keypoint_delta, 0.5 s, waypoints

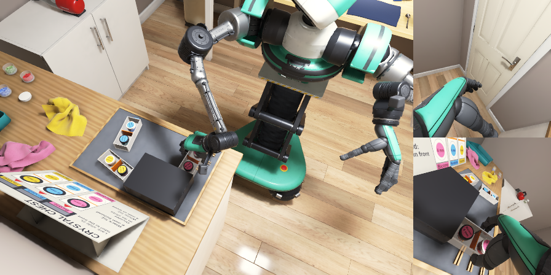R -43 904 482, 2 100 8, -88 -2 48, 53, tips 15 13 125, 23 81 125, 7 81 125, -10 43 56, -22 42 51. L 408 682 313, -63 65 -42, -66 -17 73, 96, tips 15 12 123, 21 -106 124, 4 -106 125, -13 -107 122, -28 -104 102. Base. Camera 976, 0 85 53, 100 0 0

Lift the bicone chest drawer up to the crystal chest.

R498506505481501495505502477t501516498i499493499m500492499r500500500l500500500 L500500500 B500500500
